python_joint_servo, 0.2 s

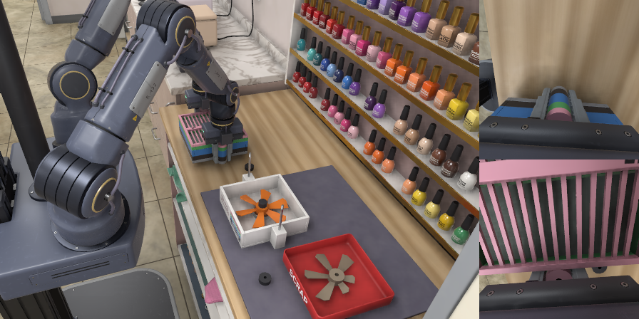R joints -46 65 -15 86 -3 42 -49, 433 97 33, 0 0 -100, 100 0 0, 29. L joints 9 38 -8 107 -28 33 -82, 434 303 33, 0 0 -100, 100 -1 0, 29. Torso joints 529. Base. Camera 141 -803 755, 29 74 -61, 94 -34 3
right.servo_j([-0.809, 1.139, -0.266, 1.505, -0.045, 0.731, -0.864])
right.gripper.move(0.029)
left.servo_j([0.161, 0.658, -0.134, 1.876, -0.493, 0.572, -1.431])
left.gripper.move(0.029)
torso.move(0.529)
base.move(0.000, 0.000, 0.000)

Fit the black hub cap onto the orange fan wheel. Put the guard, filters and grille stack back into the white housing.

right.servo_j([-0.823, 1.092, -0.267, 1.507, -0.050, 0.777, -0.858])
right.gripper.move(0.000)
left.servo_j([0.156, 0.601, -0.117, 1.877, -0.478, 0.631, -1.446])
left.gripper.move(0.000)
